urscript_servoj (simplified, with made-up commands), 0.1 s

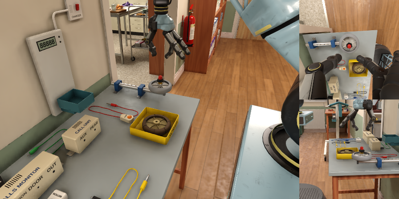R joints 12 41 -42 95 32 57 116, 591 -459 253, 0 0 -100, -100 1 0, 44, tips 0 -34 175, 30 125 157, 0 33 178, -30 123 159. Torso joints 512. Camera 194 363 563, 42 -74 -53, -88 -48 -2
servoj([0.2056, 0.7109, -0.7379, 1.6517, 0.5505, 0.9963, 2.0179])
rq_move(182)
set_thumb([0.000, -0.034, 0.175])
set_index([0.030, 0.125, 0.157])
set_middle([0.000, 0.033, 0.178])
set_ring([-0.030, 0.123, 0.159])
set_torso([0.512])

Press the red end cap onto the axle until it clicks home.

halt
